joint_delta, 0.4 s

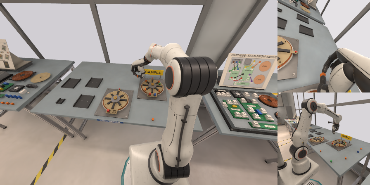R joints 4 16 93 20 55 -77, 689 59 119, 0 0 -100, 78 63 0, 1, tips 25 49 154, 28 80 156, 9 64 89, -15 61 79, -31 59 72. Torso joints 424. Base. Head -8 47. Camera 21 145 631, 68 -10 -73, -14 -99 0

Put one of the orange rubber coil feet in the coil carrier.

R419430649562406505499t502514494i501487493m500500500r500500499l501500500 B500500500 E501500
